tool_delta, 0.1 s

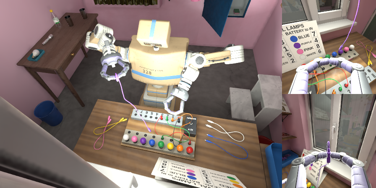R -146 482 449, 29 7 -96, -96 1 -29, 5, tips 0 -11 130, 0 10 131. L 74 777 445, -50 54 -67, -80 0 59, 0, tips 0 8 130, 0 -5 131. Base. Camera 1048, -8 80 60, 99 10 0

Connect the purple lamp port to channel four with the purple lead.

R500501500500500500495t500508495i500486491 L497564519505500497500t500498499i500503498 B500500500
